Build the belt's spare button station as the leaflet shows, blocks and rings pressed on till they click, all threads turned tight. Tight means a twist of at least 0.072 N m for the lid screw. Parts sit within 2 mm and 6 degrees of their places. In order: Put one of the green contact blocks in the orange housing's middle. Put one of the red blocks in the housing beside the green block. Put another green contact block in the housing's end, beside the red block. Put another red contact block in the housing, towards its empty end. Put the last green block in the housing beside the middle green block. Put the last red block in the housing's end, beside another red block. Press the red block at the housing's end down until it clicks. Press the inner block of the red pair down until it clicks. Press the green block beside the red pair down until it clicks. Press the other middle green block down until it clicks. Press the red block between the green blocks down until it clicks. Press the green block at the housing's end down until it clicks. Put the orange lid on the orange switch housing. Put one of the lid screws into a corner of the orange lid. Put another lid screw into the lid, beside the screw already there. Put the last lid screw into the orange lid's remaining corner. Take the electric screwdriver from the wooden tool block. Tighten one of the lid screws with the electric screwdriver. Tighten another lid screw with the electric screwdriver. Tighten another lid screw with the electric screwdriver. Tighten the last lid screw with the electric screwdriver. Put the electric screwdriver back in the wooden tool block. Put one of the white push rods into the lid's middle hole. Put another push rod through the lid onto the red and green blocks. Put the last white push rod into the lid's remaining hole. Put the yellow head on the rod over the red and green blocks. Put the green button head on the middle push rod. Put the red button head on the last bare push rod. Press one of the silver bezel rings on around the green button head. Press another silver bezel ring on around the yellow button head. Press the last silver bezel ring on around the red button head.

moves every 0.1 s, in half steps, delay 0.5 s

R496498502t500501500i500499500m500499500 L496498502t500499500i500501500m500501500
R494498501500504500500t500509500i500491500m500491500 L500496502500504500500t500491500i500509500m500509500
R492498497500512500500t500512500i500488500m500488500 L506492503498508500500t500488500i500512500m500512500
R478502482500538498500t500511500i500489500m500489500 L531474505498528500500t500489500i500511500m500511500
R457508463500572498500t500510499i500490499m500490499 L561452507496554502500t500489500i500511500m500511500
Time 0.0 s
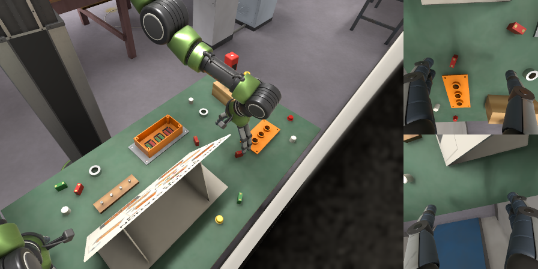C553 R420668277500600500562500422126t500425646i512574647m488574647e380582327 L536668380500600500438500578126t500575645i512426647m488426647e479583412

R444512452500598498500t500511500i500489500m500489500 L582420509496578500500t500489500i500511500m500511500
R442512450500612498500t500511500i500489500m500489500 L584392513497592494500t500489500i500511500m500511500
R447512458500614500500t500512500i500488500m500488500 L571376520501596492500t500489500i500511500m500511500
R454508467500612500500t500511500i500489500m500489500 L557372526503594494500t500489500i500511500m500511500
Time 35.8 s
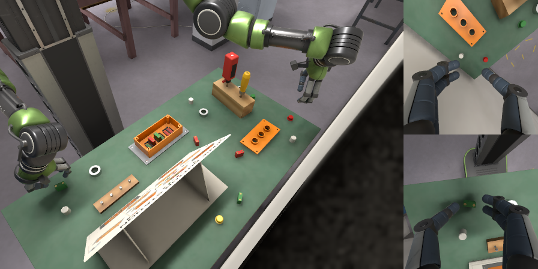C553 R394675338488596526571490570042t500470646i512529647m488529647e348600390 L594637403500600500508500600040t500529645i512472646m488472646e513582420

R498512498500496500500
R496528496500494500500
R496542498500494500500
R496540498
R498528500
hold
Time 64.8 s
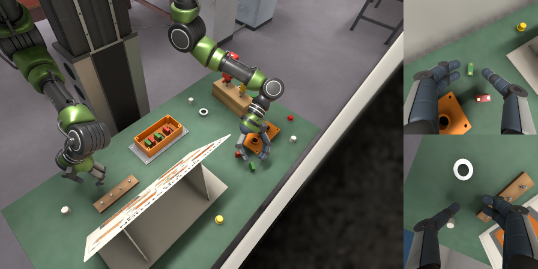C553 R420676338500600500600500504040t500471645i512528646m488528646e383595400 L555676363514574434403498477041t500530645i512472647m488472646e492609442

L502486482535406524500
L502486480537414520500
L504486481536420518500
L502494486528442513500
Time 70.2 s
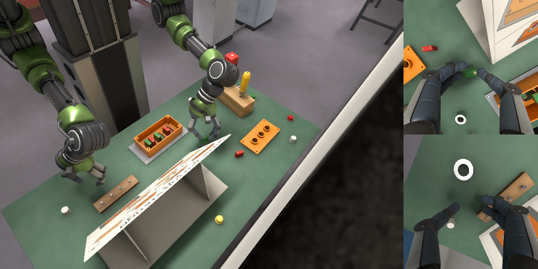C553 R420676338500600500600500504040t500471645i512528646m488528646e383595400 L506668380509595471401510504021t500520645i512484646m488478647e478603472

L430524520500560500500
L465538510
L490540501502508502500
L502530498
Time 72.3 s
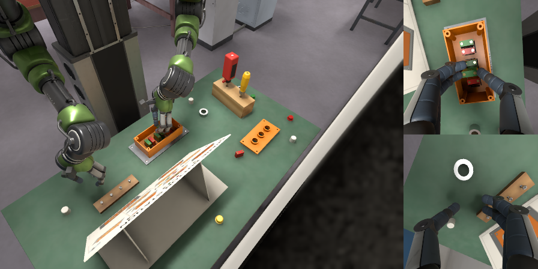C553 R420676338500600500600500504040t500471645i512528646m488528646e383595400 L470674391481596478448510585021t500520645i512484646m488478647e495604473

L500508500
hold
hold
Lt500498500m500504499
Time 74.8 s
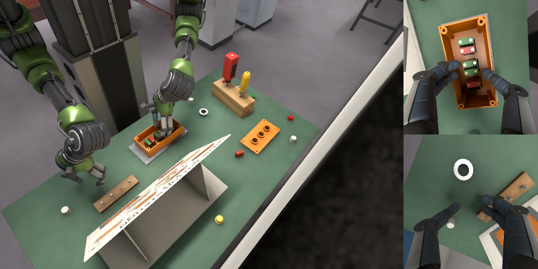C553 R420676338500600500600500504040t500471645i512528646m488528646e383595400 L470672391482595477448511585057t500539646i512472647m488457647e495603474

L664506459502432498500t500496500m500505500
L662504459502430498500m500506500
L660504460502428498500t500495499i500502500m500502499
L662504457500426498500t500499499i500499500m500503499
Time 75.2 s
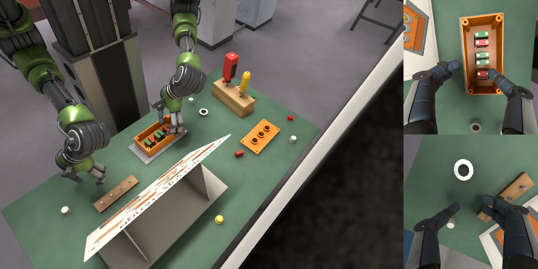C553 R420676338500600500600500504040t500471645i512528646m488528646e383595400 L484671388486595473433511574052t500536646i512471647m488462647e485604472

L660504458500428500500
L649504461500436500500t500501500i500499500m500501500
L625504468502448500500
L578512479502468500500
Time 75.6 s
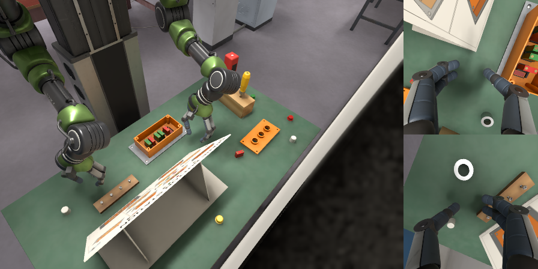C553 R420676338500600500600500504040t500471645i512528646m488528646e383595400 L512672380498595470410511541043t500531646i512471647m488469647e481607458

L533516490
L504514500
hold
hold
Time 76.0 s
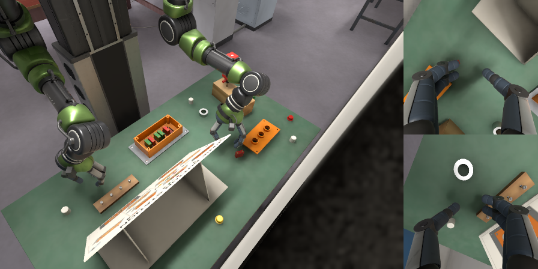C553 R420676338500600500600500504040t500471645i512528646m488528646e383595400 L539673373509595472401510502042t500530645i512471647m488471646e489609445

hold
hold
hold
hold
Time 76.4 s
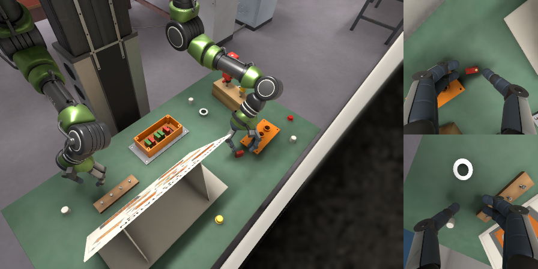C553 R420676337500600500600500504040t500471645i512528646m488528646e383595400 L546675372511596473401510492042t500530645i512471647m488471646e492609443

L500504500
L498512500500498500500
L498528500500496498500
L498540500
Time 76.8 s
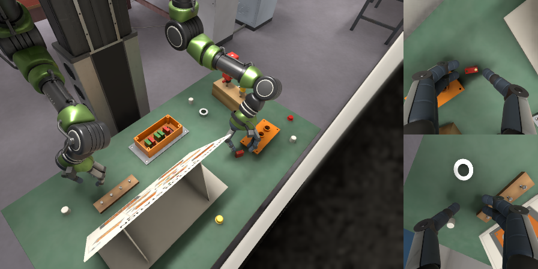C553 R420676338500600500600500504040t500471645i512528646m488528646e383595400 L545675372512596473401510492042t500530645i512471647m488471646e491609443

L498538502
L500526500498500500500
hold
hold
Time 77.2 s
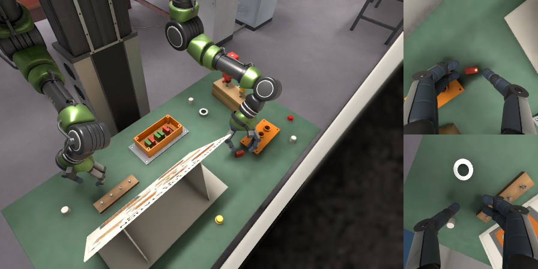C553 R420676338500600500600500504040t500471645i512528646m488528646e383595400 L545677372512596474401510491042t500530645i512471647m488471646e491609443

hold
Lt500496500i500504500m500504500
Lt500488500i500512500m500512500
hold
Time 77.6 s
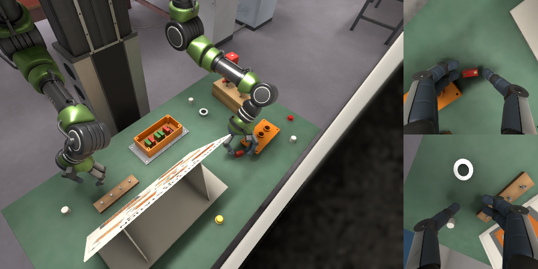C553 R420676338500600500600500504040t500471645i512528646m488528646e383595400 L545682372513596473401510491042t500530645i512471647m488471646e492609443

Lt500497499i500503499m500502499
Lt500498499i500501499m500502499
Lt500496499i500502499m500505499
hold
hold
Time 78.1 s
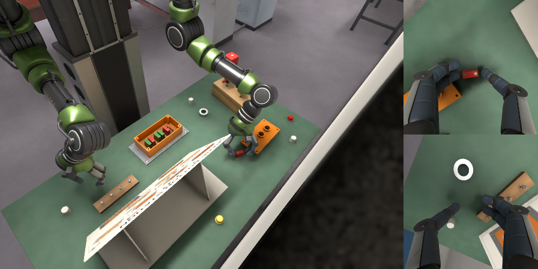C553 R420676338500600500600500504040t500471645i512528646m488528646e383595400 L545683371513595473401510491025t500522645i512479647m488479647e492609443

hold
hold
L500488502
L500472502
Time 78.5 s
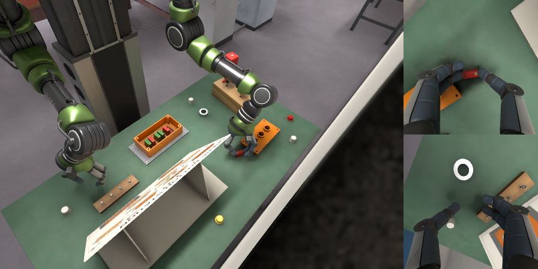C553 R420676338500600500600500504040t500471645i512528646m488528646e383595400 L545683371513595473401510491023t500521645i512481646m488479647e492609443

L492454503500502500500
L475446509500508500500
L436458525500524498500
L398474542500540498500
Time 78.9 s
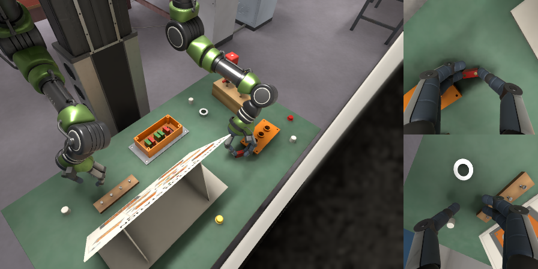C553 R420676338500600500600500504040t500471645i512528646m488528646e383595400 L545682372513595473401510491023t500521645i512483646m488479647e492609443

L364482558500554496500
L348476566500560496500
L347472568500562496500
L350472565498564496500
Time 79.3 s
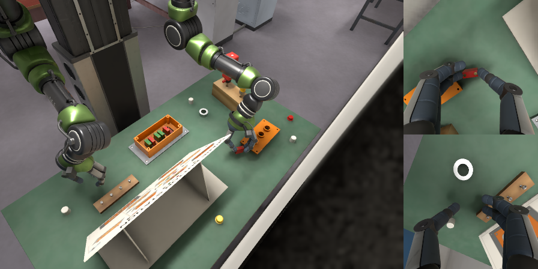C553 R420676337500600500600500504040t500471645i512528646m488528646e383595400 L539674374511595472401511499023t500521645i512483646m488479647e488609446

L352472563498572498500
L352472563496578498500
L356476559498582502500
L365484554498580504500
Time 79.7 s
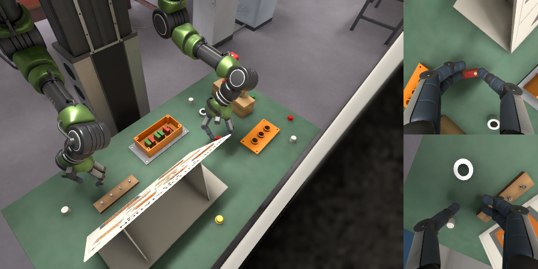C553 R420676338500600500600500504040t500471645i512528646m488528646e383595400 L517670383505595469405514528023t500521645i512483646m488479647e477606461

L398504540503564506500
L436522525507542505500
L473538509508520503500
L494540499508504503500
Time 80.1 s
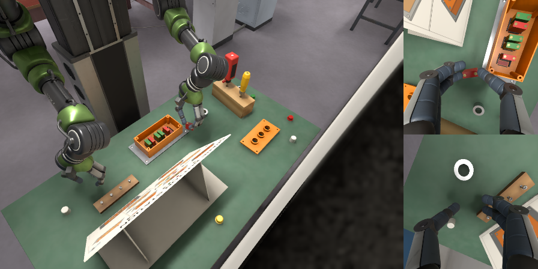C553 R420676338500600500600500504040t500471645i512528646m488528646e383595400 L488665395490595469431516571023t500521645i512483646m488479647e479600480

L504530496
L504516496
hold
hold
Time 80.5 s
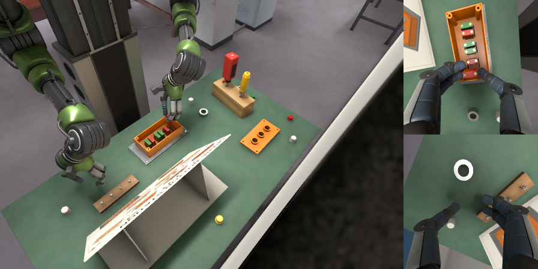C553 R420676338500600500600500504040t500471645i512528646m488528646e383595400 L477668400482595475449513585023t500521645i512483646m488479647e490599483

hold
hold
L500500500
hold
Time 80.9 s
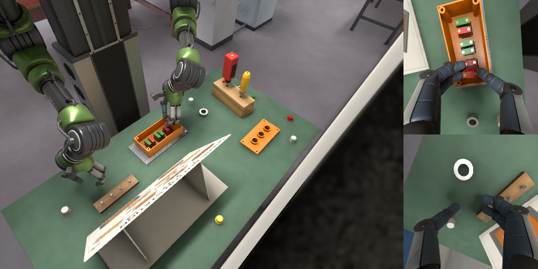C553 R420676338500600500600500504040t500471645i512528646m488528646e383595400 L477672399481595477449510585023t500521645i512483646m488479647e489600481

hold
L500510500
L500522500502500498500
L500530498
L498530498
L500526498
L500522498
L500516500
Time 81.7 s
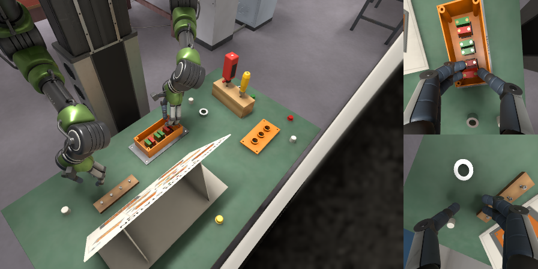C553 R420676338500600500600500504040t500471645i512528646m488528646e383595400 L477673399481596477449510585023t500521645i512483646m488479647e489601481

hold
hold
hold
Lt500498500m500504499
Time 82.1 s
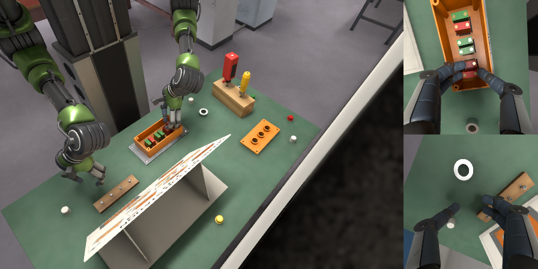C553 R420676338500600500600500504040t500471645i512528646m488528646e383595400 L477678399482596478449510585023t500521645i512483646m488479647e490601479

Lt500499500m500501500
Lt500501500i500499500m500499500
Lt500502500i500497500m500498500
Lt500504500i500496500m500496500
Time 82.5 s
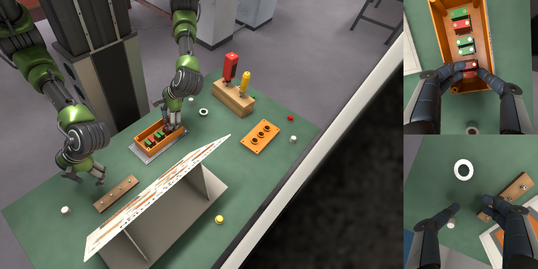C553 R420676338500600500600500504040t500471645i512528646m488528646e383595400 L477679399482596477449511585023t500521645i512483646m488479647e490601479

Lt500506500i500495500m500494500
Lt500509501i500493501m500491500
Lt500511501i500494501m500490500
Lt500512501i500495501m500489500
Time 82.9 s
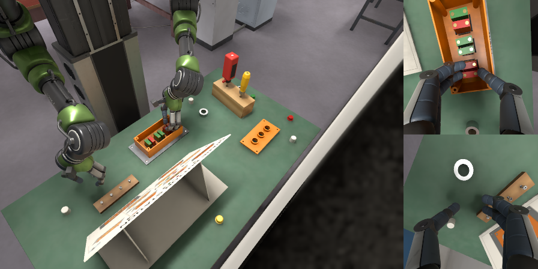C553 R420676338500600500600500504040t500471645i512528646m488528646e383595400 L477679399482596478449510585024t500521645i512481646m488479647e490601479

Lt500512501m500488501
Lt500512501m500486501
Lt500513501i500499500m500485502
Lt500514501m500483502
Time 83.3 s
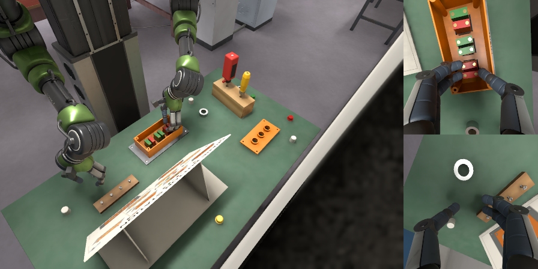C553 R420676338500600500600500504040t500471645i512528646m488528646e383595400 L477679399482596478449510585030t500524645i512474646m488479645e490601479

Lt500514502m500482503
L498502502t500515502m500480503
L498492504t500516502m500479503
L498478504t500505502i500504500m500492503
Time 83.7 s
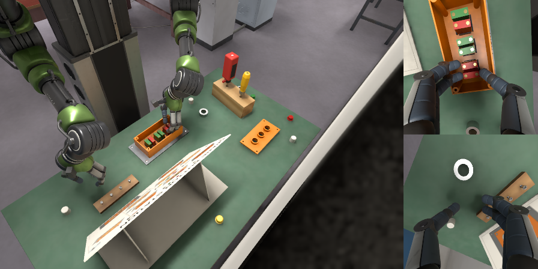C553 R420676338500600500600500504040t500471645i512528646m488528646e383595400 L477679399482596478449510585031t500525644i512473647m488479644e490601479

L498456504500498502500t500499501i500505500m500500502
L498444502500494502500i500505500
L500456500500488502500t500495500i500505500m500506499
L500480500502480502500t500495500i500505500m500507499
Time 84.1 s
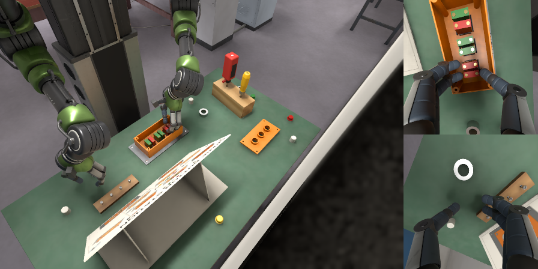C553 R420676338500600500600500504040t500471645i512528646m488528646e383595400 L477678399482596477449511585034t500526644i512472647m488477645e490601479

L500498502505452507500t500495500i500505500m500506500
L502500502507424511500t500495500i500505500m500505500
L502500502512398513500t500495500i500505500m500505500
L502498502514386513500t500495500i500505500m500506500
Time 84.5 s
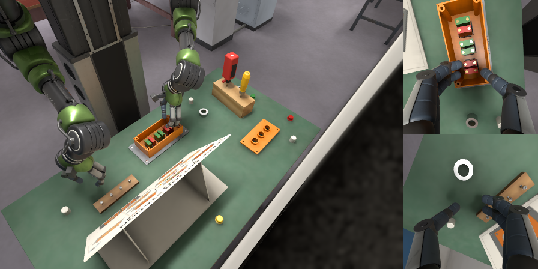C553 R420676338500600500600500504040t500471645i512528646m488528646e383595400 L477671399482596477446510584032t500526646i512477647m488476647e489600481

L500498502517384512500t500495500i500505500
L500498502519386512500t500495500i500505500m500505500
L500498500523390509500t500495500i500505500m500506500
L502498500525392507500t500495500i500505500m500506500
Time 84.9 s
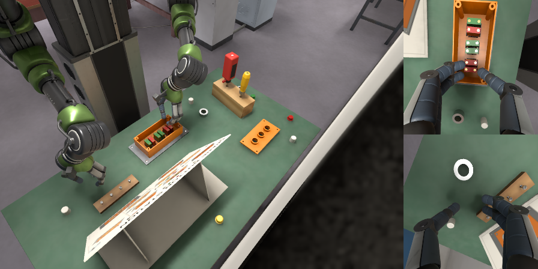C553 R420676338500600500600500504040t500471645i512528646m488528646e383595400 L478670399487596475418504558020t500520646i512483647m488482647e485598486

L502500498527392507500t500495500i500505500m500506500
L502500498529392507500t500495500i500505500m500506500
L500498496523416505500t500495500i500505500
L498496496514446502500t500499499i500502499m500502499
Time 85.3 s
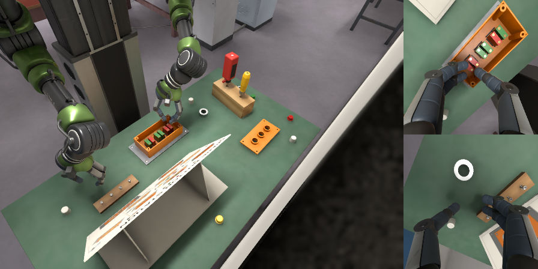C553 R420676338500600500600500504040t500471645i512528646m488528646e383595400 L478670399497598481400495492008t500514646i512489647m488488647e485593493

L498498498506474501500t500499499i500502499m500502499
Lt500499499
Lt500498500i500501500
Lm500501500
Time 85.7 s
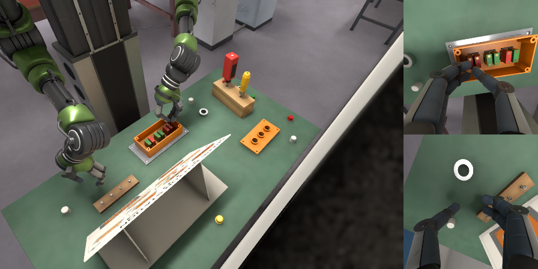C553 R420676338500600500600500504040t500471645i512528646m488528646e383595400 L479670400500600498426499433000t500508646i512495647m488495647e494592496

Lt500499500
hold
hold
L502510500502500500500
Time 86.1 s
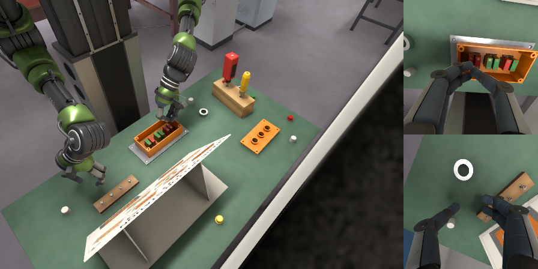C553 R420676338500600500600500504040t500471645i512528646m488528646e383595400 L478670399500600500431500427000t500507645i512496646m488496646e497592495

L502522500
L502530500
L502528500
L502524502
L500520502
L500522502
L500524502
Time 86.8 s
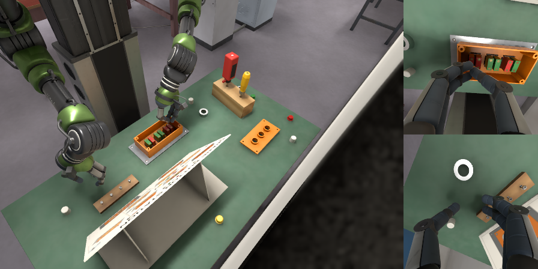C553 R420676338500600500600500504040t500471645i512528646m488528646e383595400 L479672400500600500431500428000t500507645i512496646m488496647e496593494

L500526504
L501526506
L503532508
L503532510
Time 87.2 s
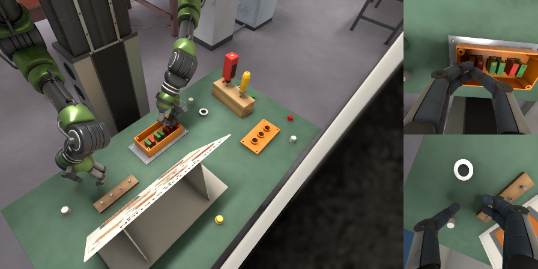C553 R420676338500600500600500504040t500471645i512528646m488528646e383595400 L479677400500600500431500428000t500507645i512496646m488496647e496593494

L503532510
hold
hold
L500504504
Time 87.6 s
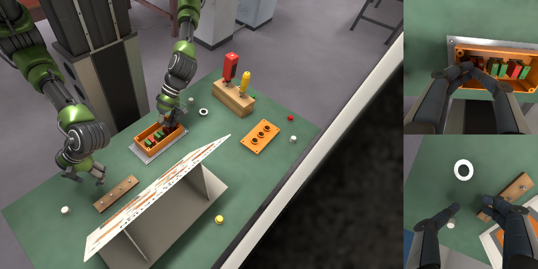C553 R420676338500600500600500504040t500471645i512528646m488528646e383594400 L479678400500600499431499427000t500507645i512496646m488496646e495593494

L498482496
L486476485
L479478474
L479494478
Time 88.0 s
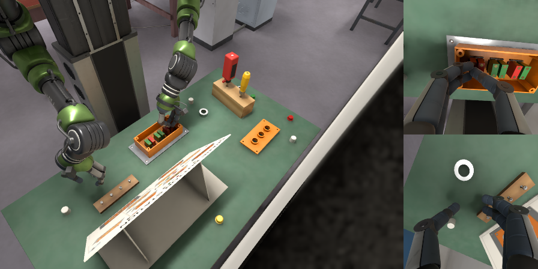C553 R420676338500600500600500504040t500471645i512528646m488528646e383595400 L479678400500600499431499427000t500507644i512496645m488496645e495593494

L488506487
L496518496
L500526502
L500528504
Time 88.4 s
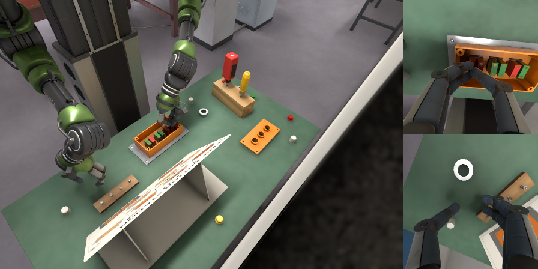C553 R420676338500600500600500504040t500471645i512528646m488528646e383595400 L478676399500600500431500428000t500507645i512496646m488496646e498594492

L503526506
L503530508
L503532508
L503532508
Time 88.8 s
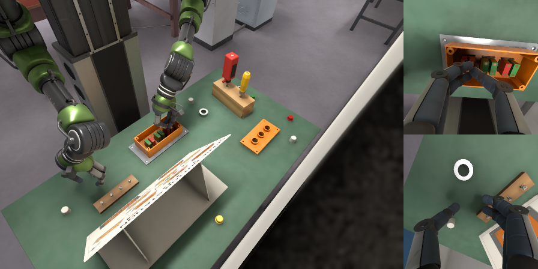C553 R420676338500600500600500504040t500471645i512528646m488528646e383595400 L476677397500600501431500428000t500507645i512496646m488496647e500595490

hold
L503532508
hold
hold
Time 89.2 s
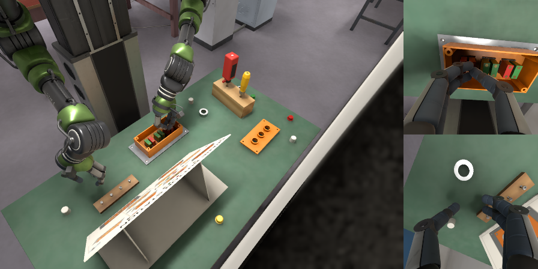C553 R420676338500600500600500504040t500471645i512528646m488528646e383594400 L476678397500600499431499427000t500507644i512496646m488496646e500595490

L502504504
L498482496
L481476478
L467478461
L470494465
L482508482
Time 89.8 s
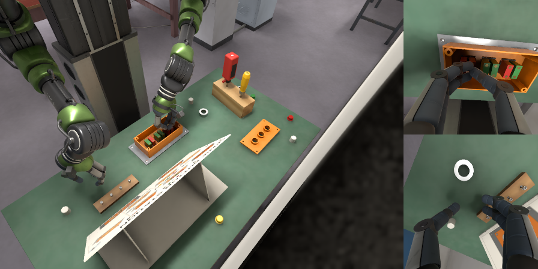C553 R420676338500600500600500504040t500471645i512528646m488528646e383595400 L476678397499600499431499427000t500507644i512496646m488496646e499595491

L493518495
L498524502
L500528504
L503526506
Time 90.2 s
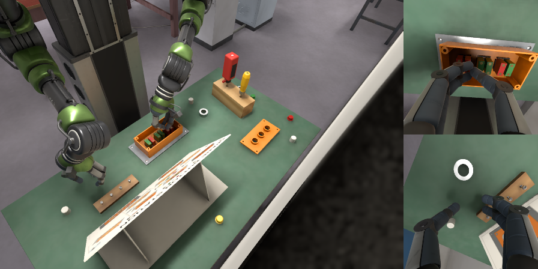C553 R420676338500600500600500504040t500471645i512528646m488528646e383595400 L472675393500600500431500428000t500507645i512496646m488496646e503598486

L503530508
L503532508
L503532508
hold
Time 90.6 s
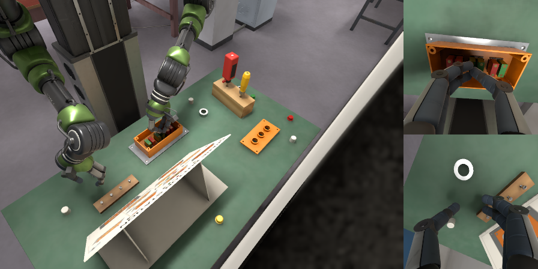C553 R420676338500600500600500504040t500471645i512528646m488528646e383594400 L471678392500600500431500428000t500507645i512496646m488496646e503598484

hold
L502504504
L500482498
L488476485
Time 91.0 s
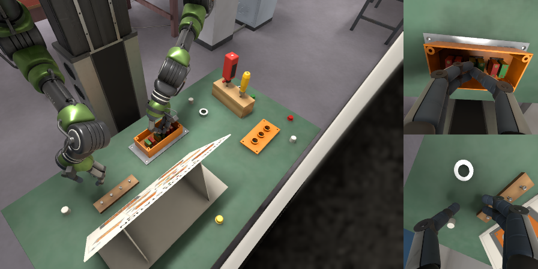C553 R420676338500600500600500504040t500471645i512528646m488528646e383594400 L471678392499600499431499427000t500507644i512496646m488496646e503598485

L477478474
L479494478
L488508487
L498518496
L500524500
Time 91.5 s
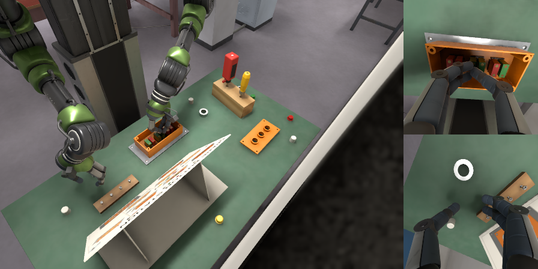C553 R420676338500600500600500504040t500471645i512528646m488528646e383595400 L471677391500600500431500427000t500507645i512496646m488496646e504598484

L500528504
L503526506
L503530508
L503534510
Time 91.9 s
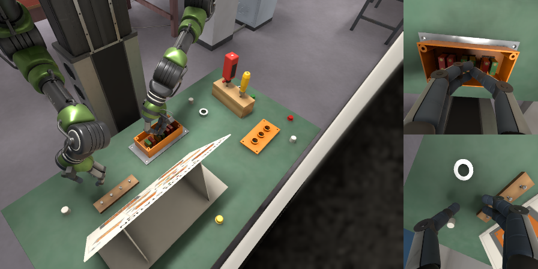C553 R420676338500600500600500504040t500471645i512528646m488528646e383595400 L468677388500600500431500428000t500507645i512496646m488496646e504600481

hold
hold
hold
L502504504
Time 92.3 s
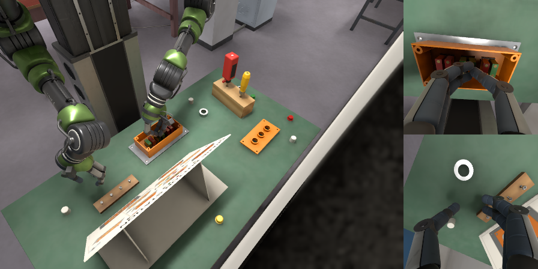C553 R420676338500600500600500504040t500471645i512528646m488528646e383594400 L468678388500600499431499428000t500507644i512496646m488496646e504600481

L498482498
L482476480
L466478464
L470494467
L482508482
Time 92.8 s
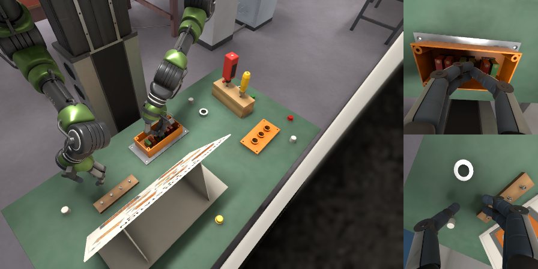C553 R420676338500600500600500504040t500471645i512528646m488528646e383595400 L468678388499600499431499427000t500507644i512496646m488496645e504600481

L493518495
L498524500
L502528504
L503526506
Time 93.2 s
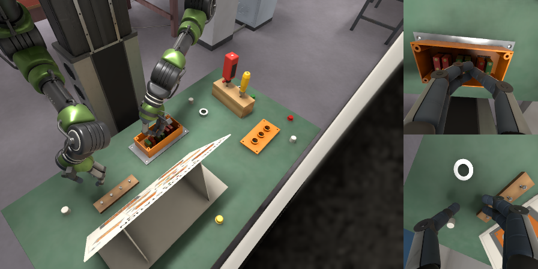C553 R420676338500600500600500504040t500471645i512528646m488528646e383595400 L465675385500600500431500428000t500507645i512496646m488496646e505602476

L505530507
L505532509
hold
hold
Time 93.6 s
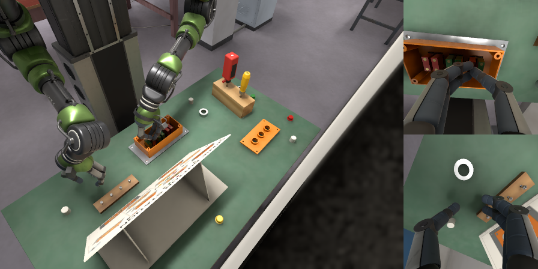C553 R420676338500600500600500504040t500471645i512528646m488528646e383594400 L463678383500600500431500428000t500507645i512496646m488496646e505602474

hold
L502504504
L500482498
L488476487
